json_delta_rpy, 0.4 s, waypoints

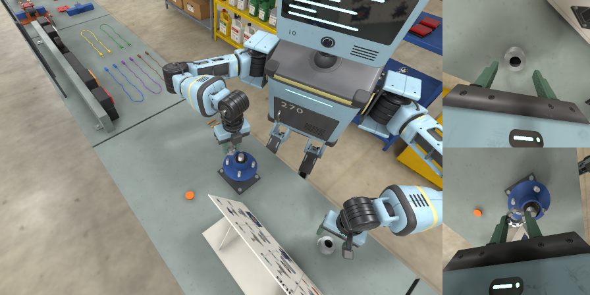R 410 -161 188, 1 0 -100, -82 58 -1, 35. L 475 267 73, 0 1 -100, -2 -100 -1, 73. Base. Camera 870 84 882, -51 -32 -80, -53 85 0

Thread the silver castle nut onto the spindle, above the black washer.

{"right": {"position": {"x": -17.0, "y": 32.1, "z": -8.5}, "rotation": {"roll": 0.3, "pitch": 0.1, "yaw": -2.8}, "grip": 0.00}, "left": {"position": {"x": 0.0, "y": -0.1, "z": 0.0}}, "base": {"forward": 0.0, "left": -0.1, "turn_left": 0.0}}
